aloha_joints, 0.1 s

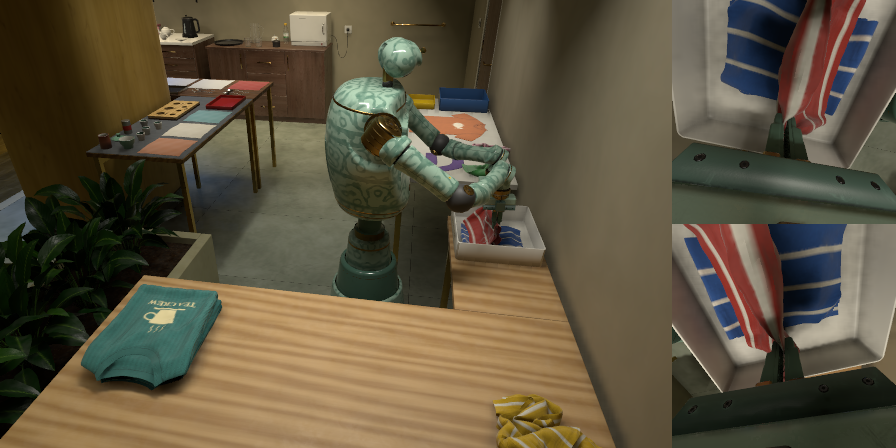R joints 60 15 -73 81 89 -113 7, 480 -66 912, 6 -5 -100, 100 1 6, 4. L joints 46 15 -51 86 83 -122 1, 477 88 911, 5 -5 -100, -100 0 -5, 4. Torso joints 414. Base. Camera 132 -1625 1801, -14 85 -51, 99 16 0
[0.799, 0.257, -0.892, 1.495, 1.448, -2.134, 0.013, 0.03, 1.043, 0.260, -1.268, 1.414, 1.556, -1.967, 0.118, 0.04, 0.414, 0.000, 0.000, 0.000]

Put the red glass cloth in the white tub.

[0.819, 0.215, -0.880, 1.349, 1.393, -2.050, -0.100, 0.00, 1.041, 0.201, -1.253, 1.255, 1.516, -1.908, 0.001, 0.06, 0.414, 0.000, 0.000, 0.000]
